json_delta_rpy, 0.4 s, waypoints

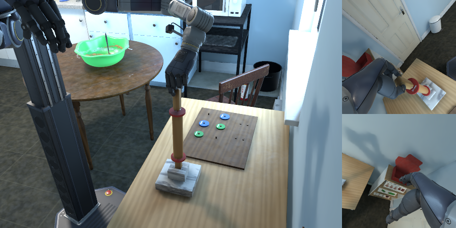R 486 -339 719, 0 0 -100, 100 0 0, 96, tips 15 -12 123, 21 106 124, 4 106 125, -13 107 122, -28 104 102. L 549 46 420, -1 0 -100, 8 100 0, 10, tips 16 -29 124, 15 -63 125, 7 -44 63, -10 -41 57, -22 -41 51. Base. Camera 1034 -708 933, -46 69 -56, 84 54 -4

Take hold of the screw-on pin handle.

{"right": {"position": {"x": 0.4, "y": -2.0, "z": -0.8}, "rotation": {"roll": 0.1, "pitch": 0.1, "yaw": 0.0}}, "left": {"position": {"x": 0.4, "y": -2.2, "z": 0.9}, "rotation": {"roll": -0.2, "pitch": -0.3, "yaw": -38.2}, "grip": 0.00, "thumb": {"thumb_x": 0.6, "thumb_y": -13.6, "thumb_z": -3.9}, "index": {"index_x": 2.0, "index_y": 13.7, "index_z": -4.2}, "middle": {"middle_x": 0.0, "middle_y": -1.0, "middle_z": -1.1}, "ring": {"ring_x": -0.6, "ring_y": -2.7, "ring_z": -1.6}, "little": {"little_x": 0.3, "little_y": -0.1, "little_z": -0.3}}, "base": {"forward": -0.2, "left": 0.1, "turn_left": 0.0}}
